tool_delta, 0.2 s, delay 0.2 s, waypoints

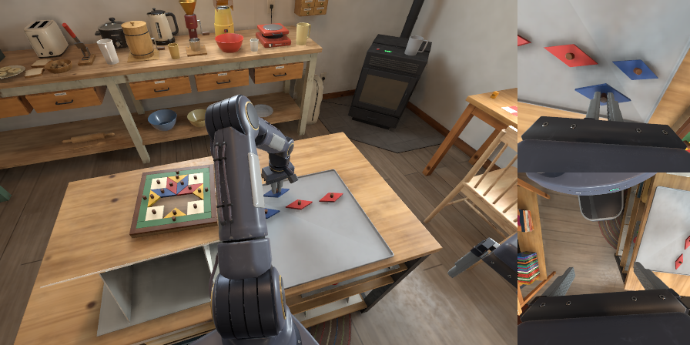R 356 405 113, 0 100 0, -47 0 88, 110. L 68 734 617, -1 100 0, -91 0 -41, 12. Base. Head 62 46. Camera 803, 0 72 69, 100 0 0

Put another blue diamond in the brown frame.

R500500500500500500500 L468573478501500507496 B500500500 E499500
